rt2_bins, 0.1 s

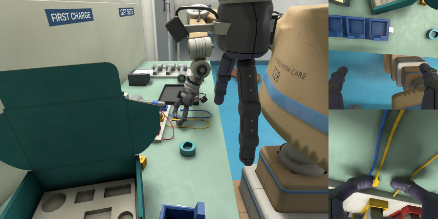R 397 -197 3, 40 9 -91, -23 97 -1, 28, tips 0 -25 132, 0 19 131. L 319 239 273, 0 0 -100, 0 -100 0, 126, tips 0 75 146, 0 -74 147. Base. Camera 397 483 419, 6 -88 -47, -100 -4 -5

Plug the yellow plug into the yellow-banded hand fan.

0 128 128 127 129 128 126 231 128 129 127 128 128 128 128 128 128 128 128 128 0 128 128 128 128 128 128 128 128 128
